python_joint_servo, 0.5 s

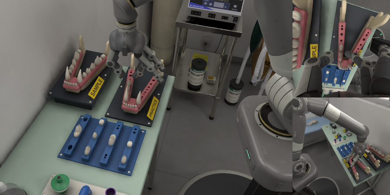R joints -11 26 -45 108 1 66 125, 505 -224 108, -4 -2 -100, -100 8 3, 21, tips 0 -23 176, 30 114 166, 0 21 178, -30 112 167. Torso joints 705. Base. Camera 480 554 746, -4 -72 -70, -100 1 5
arm.servo_j([-0.191, 0.448, -0.782, 1.878, 0.017, 1.152, 2.177])
arm.gripper.move(0.021)
arm.move_thumb(0.000, -0.023, 0.176)
arm.move_index(0.030, 0.114, 0.166)
arm.move_middle(0.000, 0.021, 0.178)
arm.move_ring(-0.030, 0.112, 0.167)
torso.move(0.705)
base.move(0.000, 0.000, 0.000)

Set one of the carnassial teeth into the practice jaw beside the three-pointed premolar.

arm.servo_j([-0.525, 0.182, -0.870, 2.148, 0.027, 0.743, 2.619])
arm.gripper.move(0.022)
arm.move_thumb(0.000, -0.024, 0.176)
arm.move_index(0.030, 0.124, 0.158)
arm.move_ring(-0.030, 0.124, 0.157)
